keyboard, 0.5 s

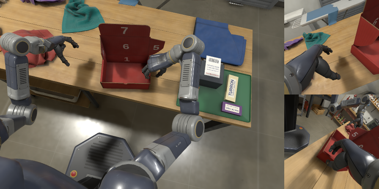R 85 724 345, -8 100 -2, -99 -8 -9, 29, tips 17 26 124, 24 71 125, 6 69 125, -10 42 59, -22 41 53. L -300 705 435, 35 93 -12, -21 -4 -98, 88, tips 15 5 124, 24 -98 126, 6 -98 125, -10 -41 66, -22 -39 60. Base. Camera 1610, 4 95 32, 100 -5 0

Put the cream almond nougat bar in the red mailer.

R> d82 r6 s66 e15 l2 z38 thumb -1 -11 0 index 0 8 0 middle 0 11 0 ring 0 0 4 little 0 0 3 L> x1
